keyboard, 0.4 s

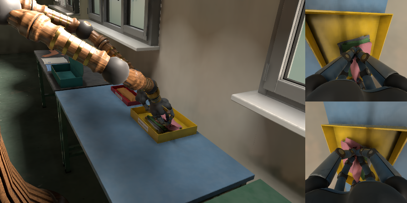R 132 727 1363, 42 88 23, -88 33 32, 6, tips 0 -11 179, 9 1 177, 1 14 178, -16 0 180. L 40 724 1529, 42 88 23, 21 -34 92, 2, tips 0 9 183, 10 -1 184, 4 -13 181, -10 -1 184. Base. Camera 808, 2 40 92, 100 -6 0

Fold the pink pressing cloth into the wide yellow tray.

R> a11 f9 s6 k1 j1 x6 L> a11 f9 s6 k1 j1 x2
